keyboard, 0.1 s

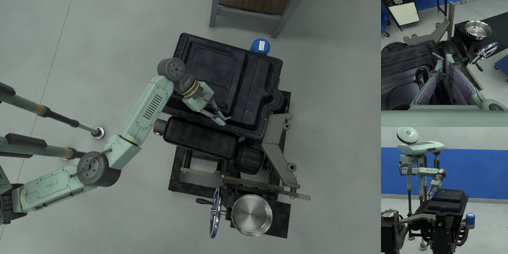R 100 864 176, 65 58 -49, -61 0 -79, 4. Camera 1885, 0 99 17, 100 0 0

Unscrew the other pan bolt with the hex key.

> f1 x4
